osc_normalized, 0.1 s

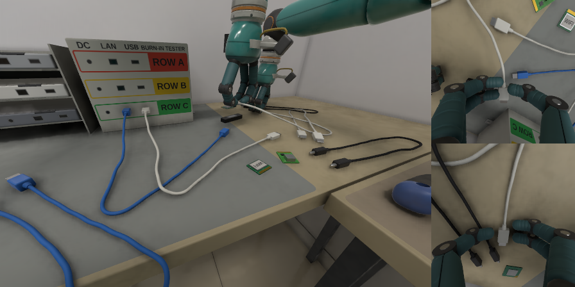R 683 -149 0, 2 7 -100, -83 56 2, 27, tips 0 -22 129, 12 22 130, -12 22 130. L 521 -48 61, 6 5 -100, -81 58 -2, 8, tips 0 15 129, 12 -8 130, -12 -13 131. Base. Head 0 29. Camera 187 0 142, 88 0 -48, 0 -100 0

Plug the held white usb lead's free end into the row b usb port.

[0.000, 0.000, 0.000, 0.000, 0.000, 0.000, 0.64, 0.000, 0.020, -0.001, 0.000, -0.026, -0.003, 0.000, -0.026, 0.001, 0.000, 0.000, 0.000, 0.000, 0.000, 0.000, 1.00, 0.000, 0.000, 0.000, 0.000, 0.000, 0.000, 0.000, 0.000, 0.000, 0.000, 0.000, 0.000, 0.000, 0.000]
